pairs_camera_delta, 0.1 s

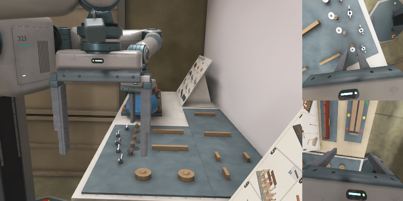R -82 81 431, -1 97 24, -100 -2 2, 128. L -51 78 976, -1 97 24, -93 -10 35, 34. Base. Camera 360, 2 -97 -24

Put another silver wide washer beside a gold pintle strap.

R: position x=+0 y=+0 z=+0 rotation rx=-0.1 ry=+0.0 rz=+0.0 | L: position x=-1 y=+27 z=+6 rotation rx=-0.1 ry=+0.1 rz=-0.1 | base forward=+0 left=+0 turn_left=+0.0
